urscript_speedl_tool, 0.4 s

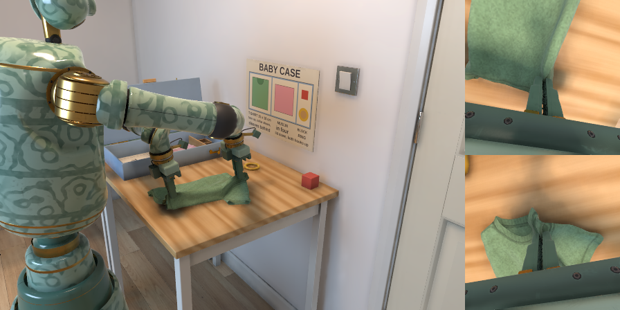R 23 533 1197, 14 98 11, 57 1 -82, 4. L -189 532 1051, 15 98 10, 56 0 -83, 4. Base. Camera 592, 0 36 93, 100 0 0

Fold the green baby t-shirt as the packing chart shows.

speedl(in_tool([0.010, -0.030, -0.061, 0.00, 0.00, 0.00]), a=5) # right
rq_move(247) # right
speedl(in_tool([0.010, -0.031, -0.058, 0.00, 0.00, 0.00]), a=5) # left
rq_move(248) # left
set_base([0.000, 0.000, 0.000])
